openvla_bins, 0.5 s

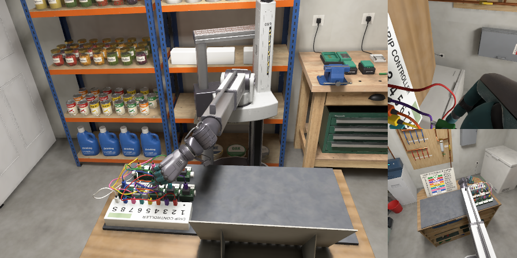R -134 181 1134, -75 41 52, -27 53 -80, 0, tips 17 39 122, 16 60 122, 7 32 70, -8 29 64, -17 31 56. Base. Camera 925, -7 -84 -54

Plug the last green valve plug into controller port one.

198 165 142 128 128 128 1 128 128 128 128 127 128 128 128 128 128 128 128 128 128 128 128 128 128
